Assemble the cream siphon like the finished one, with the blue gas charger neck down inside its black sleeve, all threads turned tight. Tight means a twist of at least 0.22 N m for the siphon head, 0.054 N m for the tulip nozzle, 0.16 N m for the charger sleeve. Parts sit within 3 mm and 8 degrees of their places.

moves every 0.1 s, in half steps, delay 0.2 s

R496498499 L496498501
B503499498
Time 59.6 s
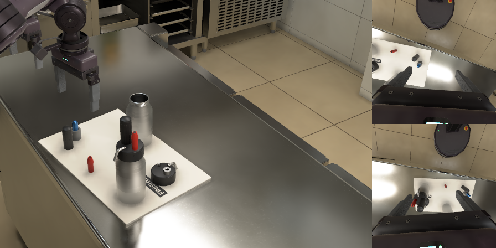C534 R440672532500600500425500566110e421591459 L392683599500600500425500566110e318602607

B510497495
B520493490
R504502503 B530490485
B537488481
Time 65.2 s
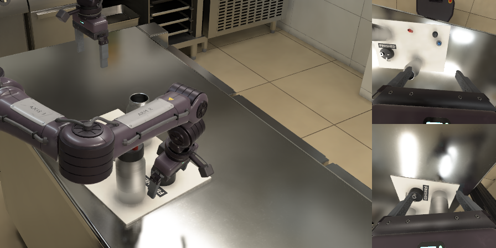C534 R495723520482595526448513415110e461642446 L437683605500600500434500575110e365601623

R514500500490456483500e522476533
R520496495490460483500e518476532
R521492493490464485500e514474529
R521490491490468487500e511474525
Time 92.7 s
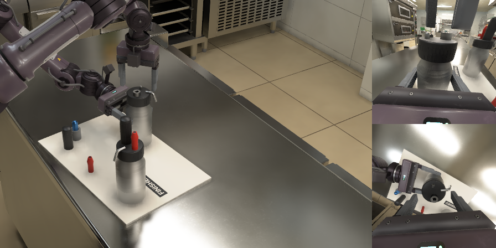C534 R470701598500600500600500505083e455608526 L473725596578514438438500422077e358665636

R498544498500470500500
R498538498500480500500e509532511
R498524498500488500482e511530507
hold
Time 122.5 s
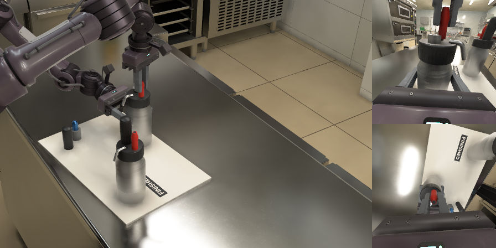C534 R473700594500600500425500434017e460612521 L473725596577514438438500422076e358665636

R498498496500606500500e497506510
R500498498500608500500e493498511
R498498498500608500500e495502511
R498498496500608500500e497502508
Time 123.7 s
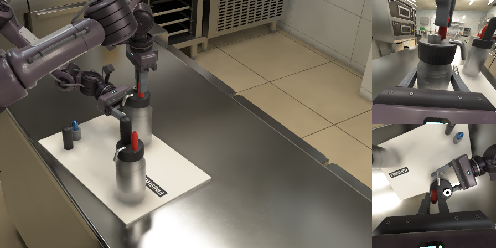C534 R473700594500600500454500589017e462615521 L473725596577514438438500422076e358665636

hold
hold
hold
hold
hold
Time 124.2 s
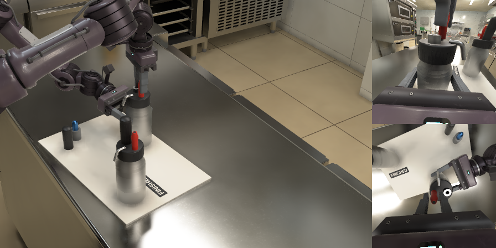C534 R472700594500600500454500589028e462615521 L473725596577514438438500422076e358665636

R500500498500474500500
R499500496500432500500e489484509
R498498496500402500500
R498498498500392500500
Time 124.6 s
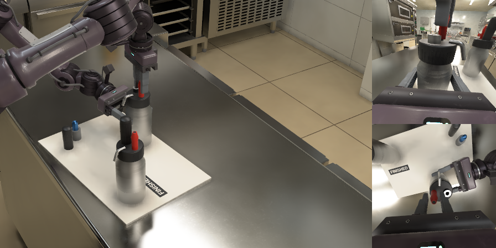C534 R473700593500600500434500575028e461613521 L473725596577514438438500422076e358665636

R498500498500392500500e483480510
R500498498500392500500
R498498498500390500500
R498498498500392500500e493494509
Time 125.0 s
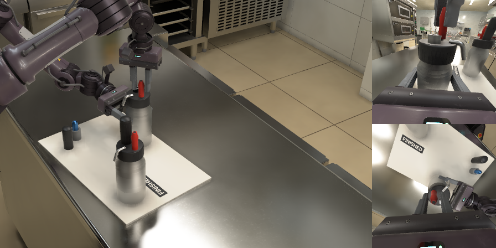C534 R473700594500600500400500503028e458608522 L473725596577514438438500422076e358665636

R499498496500392500500e499504506
R499500496500392500500e503510506
R500500498500392500500
R500498498500392500500e497502508
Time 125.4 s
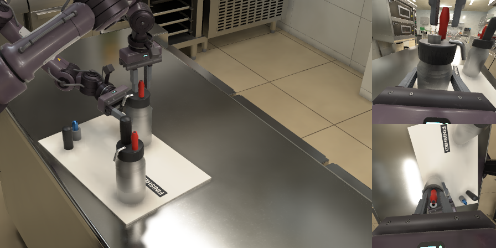C534 R472700593500600500430500429028e457607522 L473725596577514438438500422076e358665636

R498498498500390500500e501508506
R498500498500392500500e501508506
R499500496500392500500e497502506
R498498496500390500500e497502506
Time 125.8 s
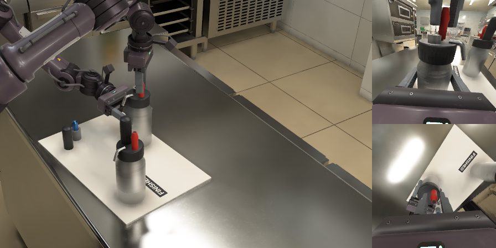C534 R473700594500600500505500400028e457607522 L473725596577514438438500422076e358665636

R498498498500392500500e499504506
R498498498500392500500e499504506
R500500498500392500500e501508506
R500500498500392500500
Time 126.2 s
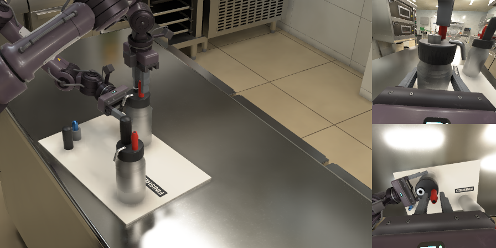C534 R472700593500600500577500436028e457607522 L473725596577514438438500422076e358665636

R499498496500392500500e497502506
R498498498500390500500e501508504
R498500498500416502500
R498498498500460500500
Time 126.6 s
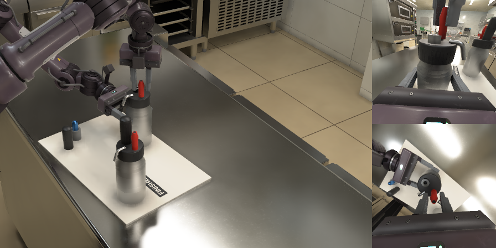C534 R473700593500600500599500513028e457607522 L473725596577514438438500422076e358665636

hold
hold
R499500496500500500485
hold
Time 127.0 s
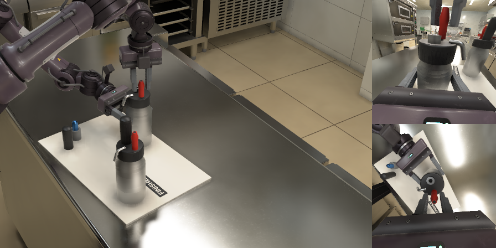C534 R473700593500600500595500530028e456606522 L473725596577514438438500422076e358665636

hold
hold
hold
hold
R498498498500526500500
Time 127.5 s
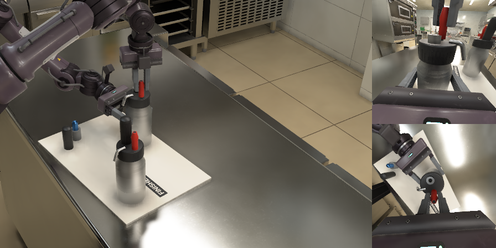C534 R473700593500600500595500530017e456606522 L473725596577514438438500422076e358665636

R498500498500570500500
R498500498502600500500
R498500498502608500500
R498500498500608500500e509522505
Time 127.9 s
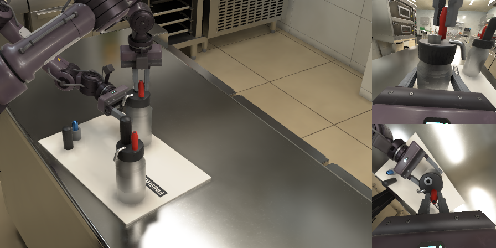C534 R473700593500600499600500496017e459610521 L473725596577514438438500422076e358665636

R498500498500610500500e503512508
R498500498500610500500e499504506
R500500498500610500500e499506506
R500500498500610500500e497504506
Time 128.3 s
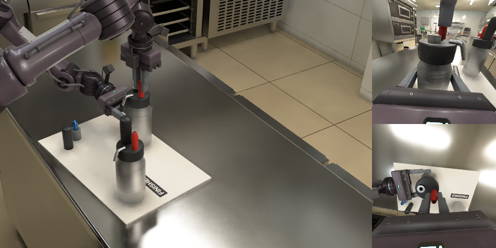C534 R472700593500600500564500423017e460612521 L473725596577514438438500422076e358665636

R500500498500610500500e497502506
R500500498500610500500e499504506
R499500496500610500500e499504506
R499500496500610500500e499506506
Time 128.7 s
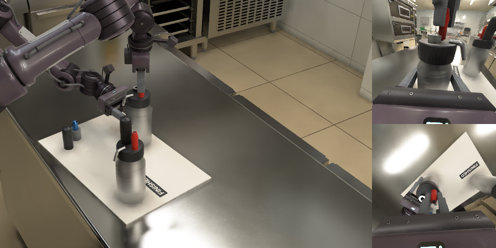C534 R472700594500600500487500401017e460612521 L473725596578514438438500422076e358665636

R499500496500610500500e499504506
R499500496500612500500e497502508
R498500496500610500500e497504508
R498500496500610500500e497504508
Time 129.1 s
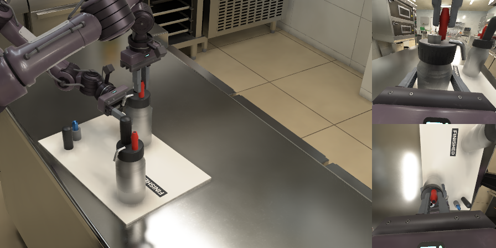C534 R473700594500600500412500453017e460612521 L473725596577514438438500422076e358665636

R498500496500610500500e499506508
R498500496500610500500e497504510
R498500496500610500500e497504510
R498500496500610500500e499506510
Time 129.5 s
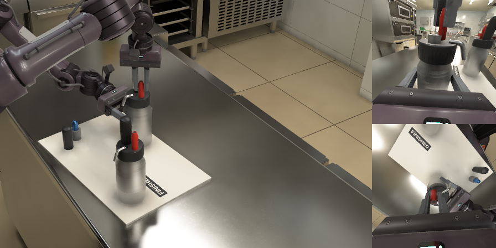C534 R473700594500600500403500523017e460612521 L473725596577514438438500422076e358665636

R498500496500610500500
R498500496500586500512
R498500496500540500500
R498500496500510500500
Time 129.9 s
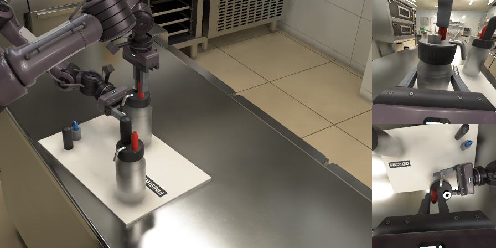C534 R473700594500600500450500587017e462615521 L473725596577514438438500422076e358665636

R498498498
hold
hold
R500498498500474500500e491492511
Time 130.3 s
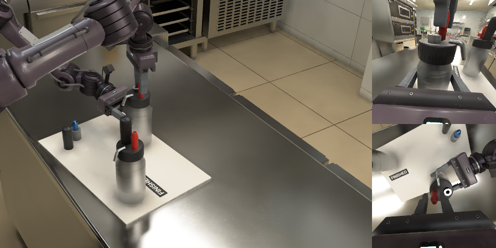C534 R472700593500600500459500591029e462615521 L473725596577514438438500422076e358665636

R500498498500430500500
R498498498500402500500
R498500498500394500500e483480512
R498500498500392500500
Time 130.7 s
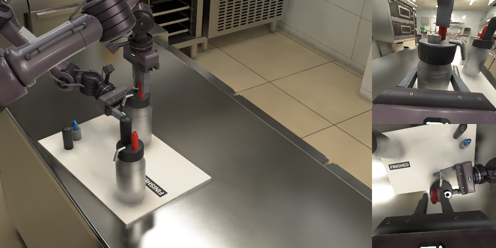C534 R473700593500600500424500565029e460612521 L473725596577514438438500422076e358665636

R498498496500392500500
R498498496500390500500
R500498498500390500500e493496509
R500498498500392500500e499506508
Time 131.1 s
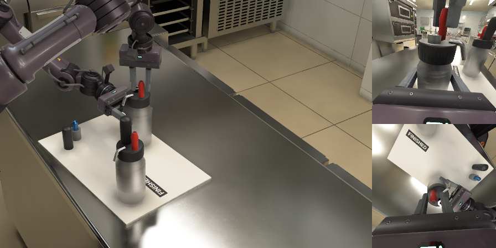C534 R472700593500600500403500478029e457607522 L473725596577514438438500422076e358665636

R500500498500392500500e501508506
R500500498500392500500
R498498496500392500500e497502506
R498498498502392500500e502508504
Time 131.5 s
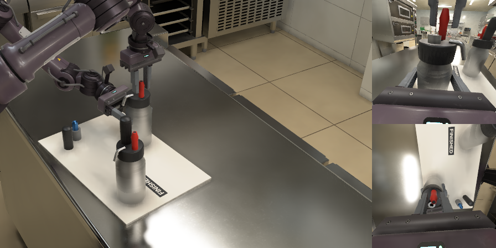C534 R473700594500600500450500413029e457607522 L473725596577514438438500422076e358665636

R498500498500392500500e503510506
R498498498500392500500
R498498496500392500500e497502506
R500498498502390500500e502510504
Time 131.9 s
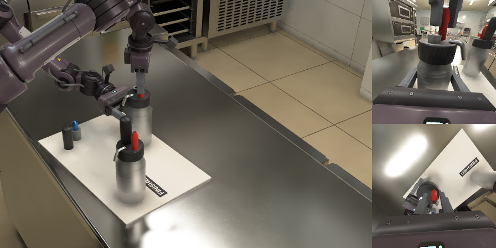C534 R472700594499600500519500402029e457607522 L473725596577514438438500422076e358665636

R500500498500390500500e501510506
R499500496500392500500e497502508
R498500498500392500500e497502506
R498498498500392500500e499504506
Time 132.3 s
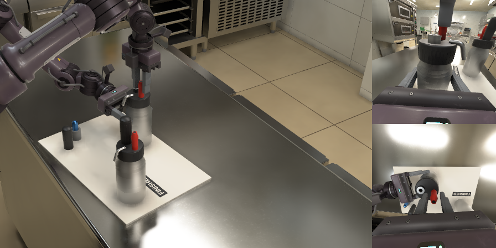C534 R473700593500600500585500448029e457607522 L473725596577514438438500422076e358665636

R498498498500392500500e497504506
R500498498500416500500
R498500498500460500500
R498498498
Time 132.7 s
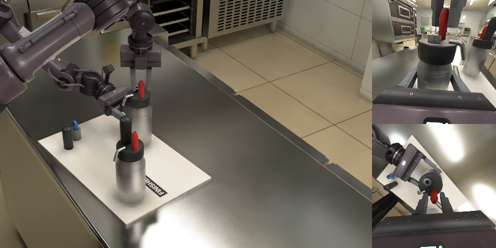C534 R473700593500600499598500520029e456607522 L473725596577514438438500422076e358665636

hold
R499500496500500500484
hold
hold
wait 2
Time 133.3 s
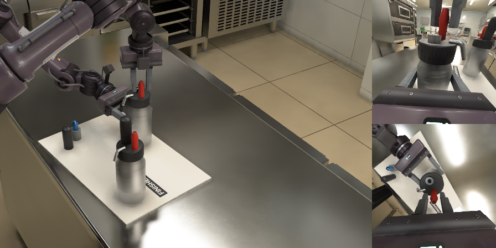C534 R473700593500600500597500525029e456606522 L473725596577514438438500422076e358665636

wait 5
R498498496
hold
hold
R498498496500544500500
R498498496500590500500
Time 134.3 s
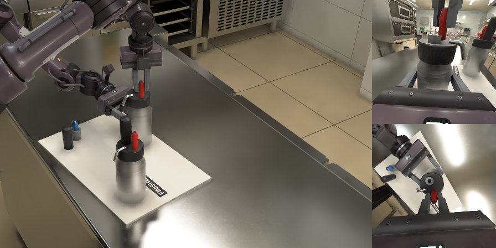C534 R473700593500600500597500525017e456606522 L473725596577514438438500422076e358665636

R498498496500604500500
R498498498500604500500
R498498498500606500500e509522505
R498498496500606500500e503510506
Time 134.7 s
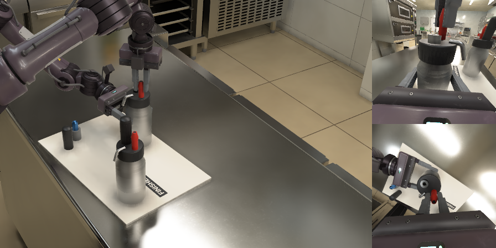C534 R473700593500600500589500454017e460612521 L473725596577514438438500422076e358665636

R498498496500606500500e497500506
R498498496500606498500e497502506
R498498496500606498500e497502508
R499498496500606500500
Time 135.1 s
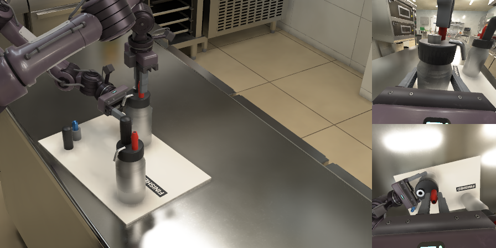C534 R472700593500600500538500407017e460612521 L473725596577514438438500422076e358665636

R498498496500606500500e497504508
R498498496500606500500e493498511
R498498496500606500500e495502511
R498498496500606500500e495500511
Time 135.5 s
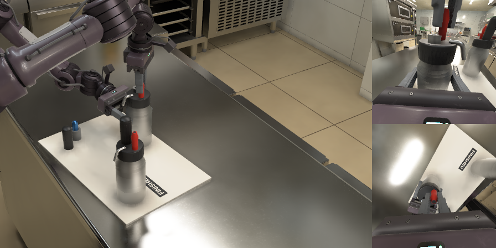C534 R472700593500600501459501409017e461612521 L473725596577514438437500422076e358665636

R499500496500604500500e497504510
R498498496500604500500e497504510
R498498496500606500500e497504508
R498500496500606500500e497502508
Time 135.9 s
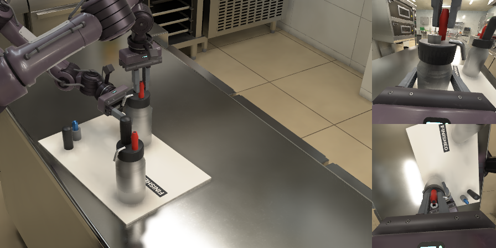C534 R473700593500600500406500465017e461612521 L473725596577514438438500422076e358665636

R498500496500606502500e495500509
R498500496500606500500e497504508
R498500496500606500500
R498500496500598500511
